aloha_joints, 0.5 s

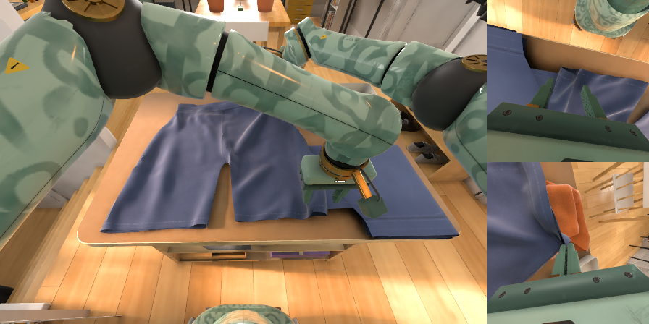R joints 103 13 -99 50 -118 63 -63, 767 -109 107, 54 11 -83, 84 -3 54, 2. L joints 119 -18 -109 84 129 -76 117, 380 -170 81, 1 -8 -100, 1 100 -8, 53. Torso joints 235. Base. Head 0 53. Camera 186 -1 461, 61 0 -80, 0 -100 0
[2.073, -0.309, -1.901, 1.470, 2.259, -1.322, 2.037, 0.48, 1.801, 0.221, -1.733, 0.879, -2.056, 1.099, -1.102, 0.02, 0.235, 0.000, 0.000, 0.000, 0.001, 0.919]

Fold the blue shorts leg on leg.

[2.062, -0.314, -1.901, 1.461, 2.251, -1.313, 2.035, 0.48, 1.800, 0.222, -1.733, 0.880, -2.058, 1.097, -1.100, 0.03, 0.235, 0.000, 0.000, 0.000, 0.001, 0.918]
